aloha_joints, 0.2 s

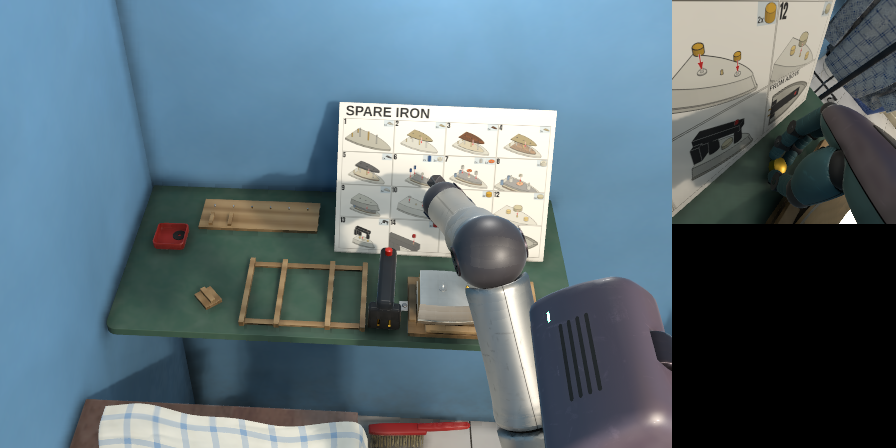R joints 13 34 -22 88 -29 58 99, 460 -343 866, 1 0 -100, -42 -91 0, 10, tips 15 34 124, 24 58 125, 7 60 125, -10 40 59, -21 40 54. Torso joints 546. Base. Camera -202 623 2014, 56 -48 -67, -66 -75 0
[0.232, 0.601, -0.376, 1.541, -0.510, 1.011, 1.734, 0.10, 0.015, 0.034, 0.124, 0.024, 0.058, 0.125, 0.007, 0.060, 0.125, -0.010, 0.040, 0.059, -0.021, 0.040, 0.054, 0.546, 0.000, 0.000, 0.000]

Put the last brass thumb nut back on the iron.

[0.232, 0.594, -0.376, 1.537, -0.510, 1.020, 1.728, 0.00, 0.016, 0.045, 0.121, 0.023, 0.052, 0.124, 0.006, 0.054, 0.123, -0.010, 0.041, 0.058, -0.021, 0.040, 0.053, 0.546, 0.000, 0.000, 0.000]
